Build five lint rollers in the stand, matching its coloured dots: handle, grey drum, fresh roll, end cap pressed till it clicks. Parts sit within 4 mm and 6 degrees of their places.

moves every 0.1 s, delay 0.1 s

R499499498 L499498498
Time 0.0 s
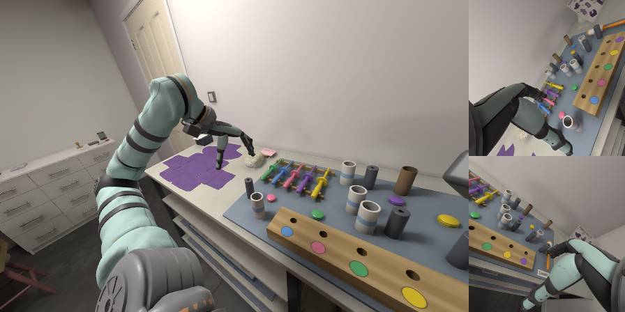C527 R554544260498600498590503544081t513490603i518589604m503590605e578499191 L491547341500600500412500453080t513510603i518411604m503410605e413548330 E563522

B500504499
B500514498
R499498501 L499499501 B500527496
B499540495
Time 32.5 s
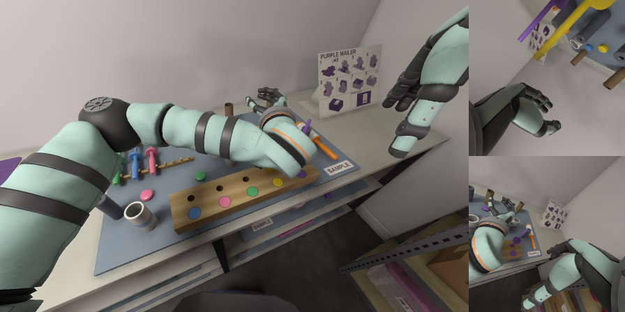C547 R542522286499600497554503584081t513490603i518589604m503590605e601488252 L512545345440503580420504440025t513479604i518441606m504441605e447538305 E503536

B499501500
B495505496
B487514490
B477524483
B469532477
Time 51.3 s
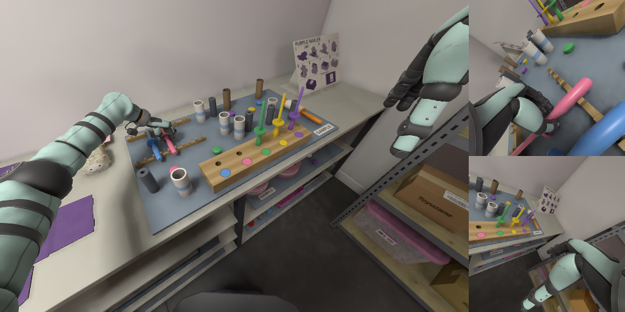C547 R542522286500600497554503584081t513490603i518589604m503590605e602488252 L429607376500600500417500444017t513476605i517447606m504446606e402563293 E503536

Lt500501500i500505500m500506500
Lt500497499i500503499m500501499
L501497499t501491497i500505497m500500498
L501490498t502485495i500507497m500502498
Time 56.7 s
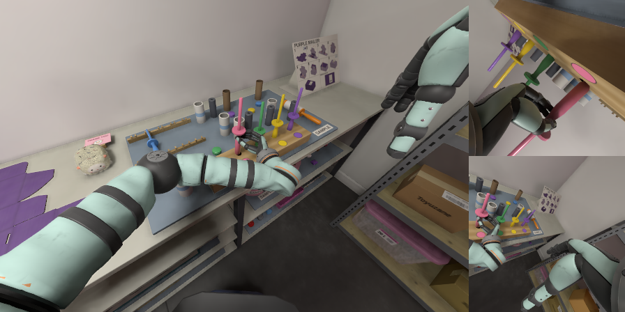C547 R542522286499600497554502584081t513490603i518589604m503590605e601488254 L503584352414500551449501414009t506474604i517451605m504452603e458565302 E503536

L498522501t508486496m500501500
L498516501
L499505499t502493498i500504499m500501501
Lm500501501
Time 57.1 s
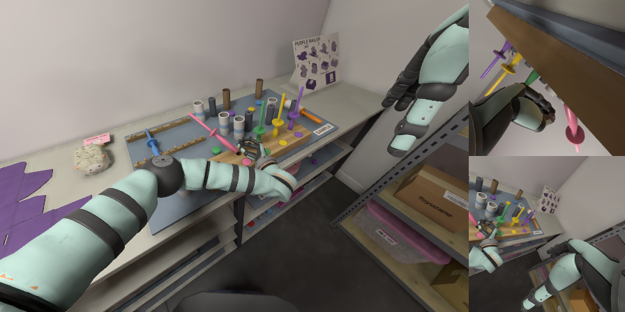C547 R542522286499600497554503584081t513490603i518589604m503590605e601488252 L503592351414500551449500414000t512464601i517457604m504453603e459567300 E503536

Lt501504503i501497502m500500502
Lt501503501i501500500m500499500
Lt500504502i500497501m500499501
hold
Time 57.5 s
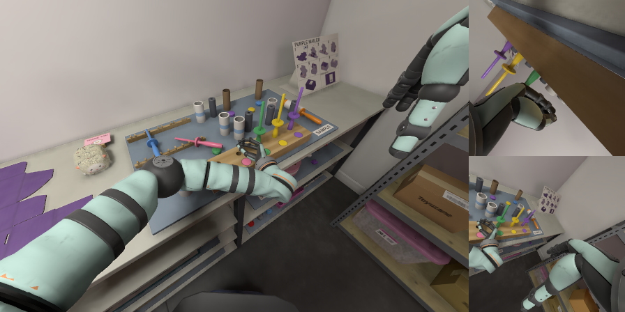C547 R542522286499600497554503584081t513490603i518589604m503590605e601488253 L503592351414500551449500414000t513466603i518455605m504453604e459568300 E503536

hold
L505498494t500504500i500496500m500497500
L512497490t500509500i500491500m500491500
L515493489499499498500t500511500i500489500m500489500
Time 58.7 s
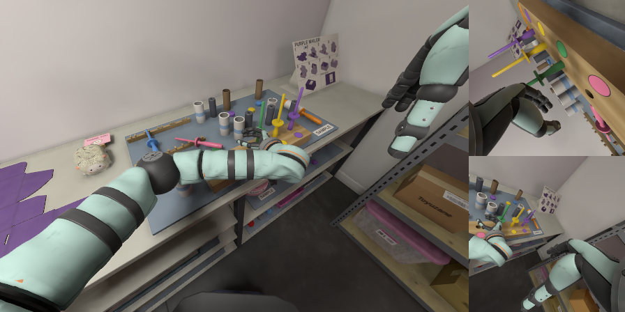C547 R542522286499600497554503584081t513490603i518589604m503590605e601488253 L504583350418534545453503412025t512480604i518442605m504441605e457566301 E503536

L479498511492498484500
L479499511492498484500
L478498511493498483500
L478498510493498483500e471494503
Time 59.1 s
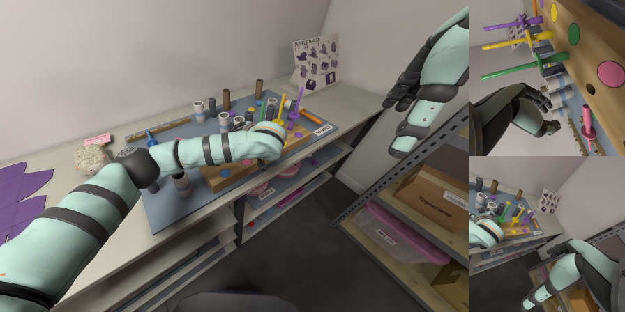C547 R542522286499600497554503584081t513490603i518589604m503590605e601488252 L496583355428559538456505410025t512480604i518441605m504441605e446564303 E503536

L478499510492498483500e471494501
L478499511492498483500
L478499511493498483500
L478499511493498483500
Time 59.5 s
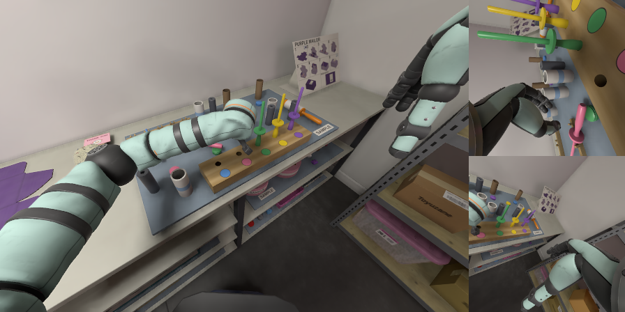C547 R542522286499600497554503584081t513490603i518589604m503590605e602488252 L487584360446579527460505408025t512480604i518441605m504441605e433563304 E503536

L478499511492498483500
L478499511492498483500
L478500511493498484500
L478500510493498484500
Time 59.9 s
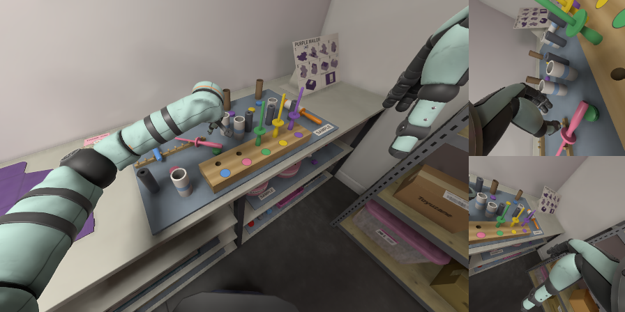C547 R542522286499600497554503584081t513490603i518589604m503590605e602488252 L478585365468593516464504407025t512480604i518441605m504441605e422563301 E503536

L478501510493498483500
L477504511493498483500
L479508511493498484500
L483515508494498487500
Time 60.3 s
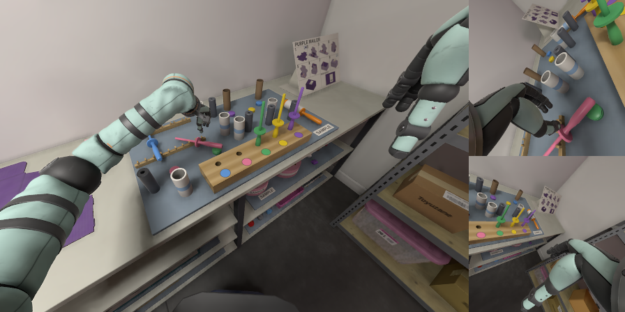C547 R542522286499600497554503584081t513490603i518589604m503590605e602488252 L469587370493600504468502405025t512480604i518441605m504441605e414565298 E503536

L487520506496499490500
L492520503498500494500
L497517500499500498500
L500509499
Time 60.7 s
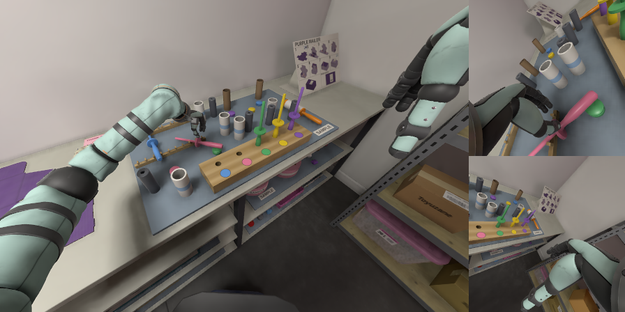C547 R542522286500600497554503584081t513490603i518589604m503590605e602488252 L465596372506600498469500405025t512480604i518441605m504441605e410571295 E503536

hold
hold
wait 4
L501498499
hold
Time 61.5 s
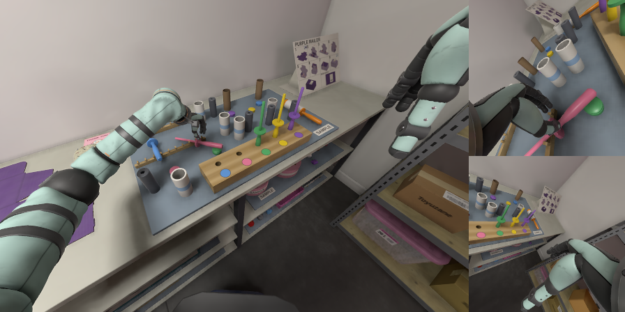C547 R542522286500600497554503584081t513490603i518589604m503590605e602488252 L465598372506600498469500405025t512480604i518441605m504441605e410572295 E503536

hold
hold
L500504500
L500511501
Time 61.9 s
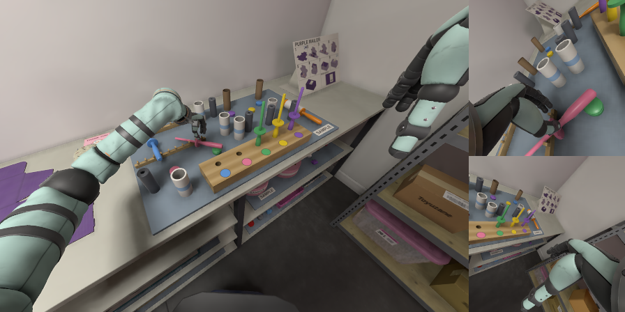C547 R542522286500600497554503584081t513490603i518589604m503590605e602488252 L465598373506600498469500405025t512480604i518441605m504441605e411572295 E503536

L500515500
L500517500
L500515499
L500511498t500497500i500503500m500503500
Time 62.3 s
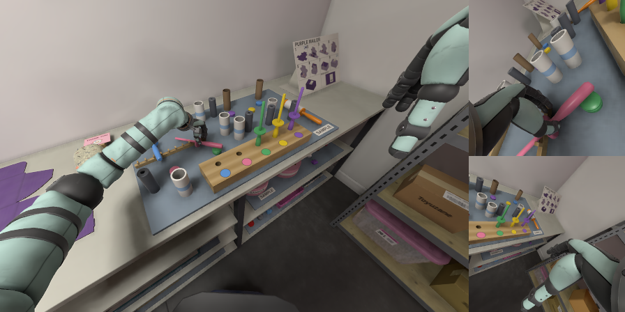C547 R542522286500600497554503584081t513490603i518589604m503590605e602488252 L465606373506600498469500405025t512480604i518441605m504441605e411575294 E503536

L500505499t500495500i500505500m500505500
L500502499i500505500
Lt500496500i500506500m500505500
Lt500496500i500506500m500505500
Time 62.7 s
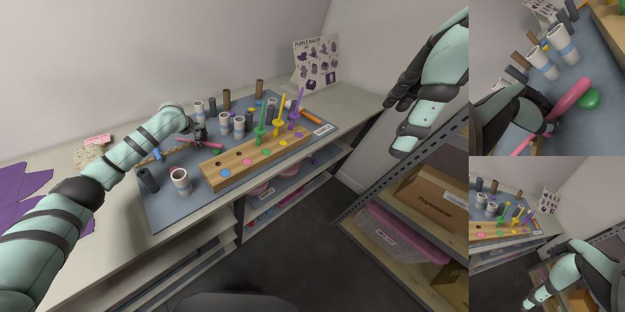C547 R542522286500600497554503584081t513490603i518589604m503590605e602488252 L465608373506600498469500405016t512475604i518446605m504446605e412577293 E503536

Lt500496500i500506500m500505500
Lt500498500i500503500m500505500
L500497499t501496498i500503498m500500499
L500490499t501491497i500506497m500501498
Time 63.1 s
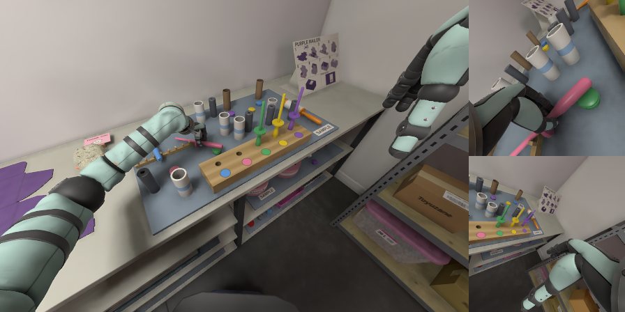C547 R542522286500600497554503584081t513490603i518589604m503590605e602488252 L465608373506600498469500405011t512474605i518450606m504451606e412577293 E503536

L500482499t502487496i500507497m500502498
L500474499502500502500
L501468498504501505500i499508497
L501462497506503509500m500503499
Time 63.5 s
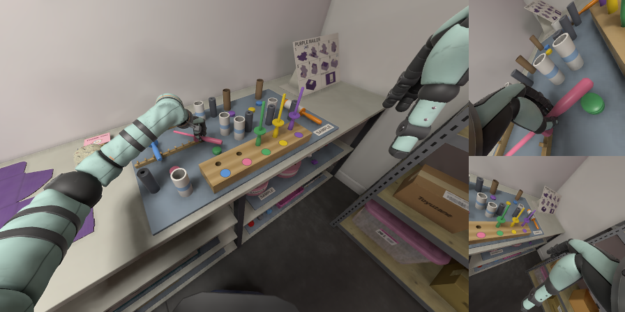C547 R542522286500600497554503584081t513490603i518589604m503590605e602488252 L465600373503600500469501405009t513472604i518450605m504450605e411574294 E503536

L502458497509504512500i499509497
L504459497511504513500t501488496
L505462496511505514500
L508468494510505515500
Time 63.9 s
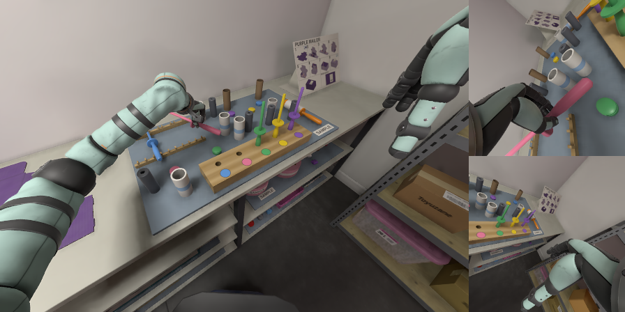C547 R542522286500600497554503584081t513490603i518589604m503590605e602488252 L466583373486598515463508408009t512472604i517451605m504450605e411566297 E503536

L512476491511504514500
L516485489511504514500
L518491488511505515500
L519496487511505515500
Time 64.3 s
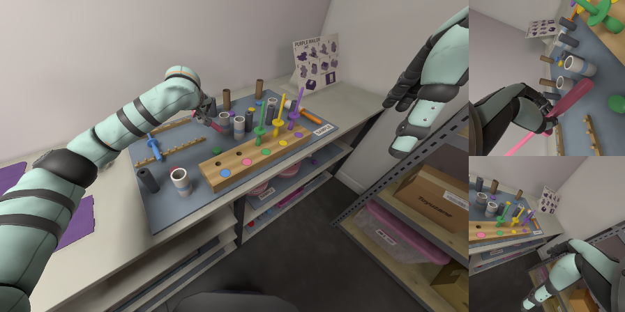C547 R542522286500600497554503584081t513490603i518589604m503590605e602488252 L471574370466589532454514412009t512472604i517451605m504450605e414561299 E503536

L520498486511505514500
L521500486510505514500
L521500486511504514500
L521501486511504514500
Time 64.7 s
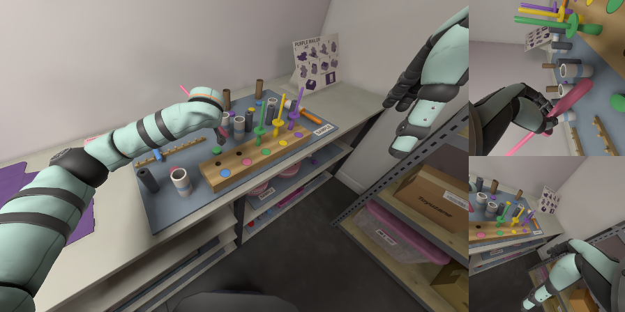C547 R542522286500600497554503584081t513490603i518589604m503590605e602488252 L479573365451572549444516419009t512472604i517451605m504450605e419562301 E503536

L521501486511505514500
L520500486511505514500
L519500486511504515500
L520501486511504515500e516499503
